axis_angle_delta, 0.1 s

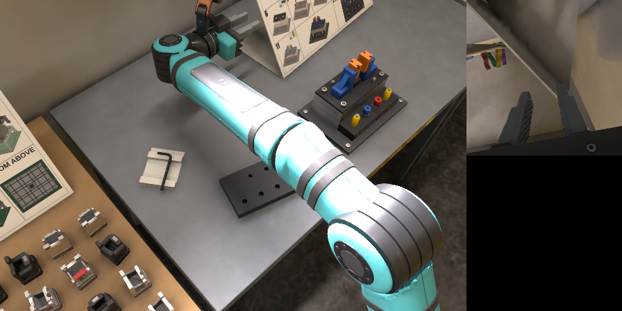R 865 -472 162, -19 -97 -12, 98 -19 0, 30. Camera 428 200 823, 32 -44 -84, -81 -59 0

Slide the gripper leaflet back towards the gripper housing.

position: -0.1 -0.1 0.0; rotation: 0.17 0.98 0.14 3.6
